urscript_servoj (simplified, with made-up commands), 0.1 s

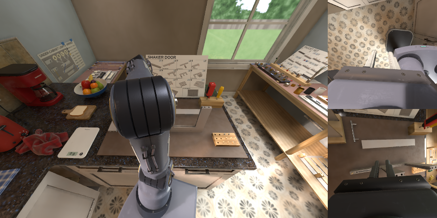R joints 91 -21 31 101 -24 64 21, 174 -558 1211, -19 -43 -88, -92 -23 31, 18. L joints -9 -31 -15 127 -28 82 0, 200 329 1126, 0 0 -100, 0 -100 0, 36. Torso joints 578. Base. Head -73 45. Camera -6 -78 1594, 20 -68 -70, -96 -28 0
right: servoj([1.5961, -0.3617, 0.5477, 1.7654, -0.4179, 1.1202, 0.3588])
right: rq_move(212)
left: servoj([-0.1603, -0.5330, -0.2690, 2.2185, -0.4893, 1.4292, -0.0062])
left: rq_move(172)
set_torso([0.578])
set_base([0.000, 0.000, 0.0000])
set_head([-1.2821, 0.7812])

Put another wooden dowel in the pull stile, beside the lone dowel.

right: servoj([1.5893, -0.4367, 0.3890, 1.7450, -0.3844, 1.1050, 0.1969])
left: servoj([-0.1606, -0.5338, -0.2679, 2.2158, -0.4882, 1.4323, -0.0068])
set_torso([0.577])
